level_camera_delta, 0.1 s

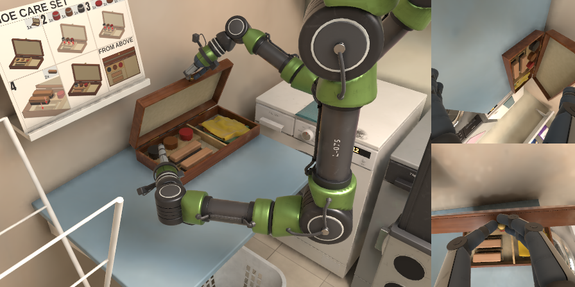R -83 642 1291, -47 77 43, 67 0 74, 4, tips 0 -18 144, 12 -2 144, -12 9 146. L -125 783 897, 1 71 71, -33 -66 67, 126, tips 0 103 127, 12 -101 129, -12 -100 130. Base. Camera 1815, 0 59 81, 100 1 0

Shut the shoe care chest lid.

R504508497500500500496t500503499i500505503m500492497 L499500501500500500500t500500499i500499499m500498498 B500500500
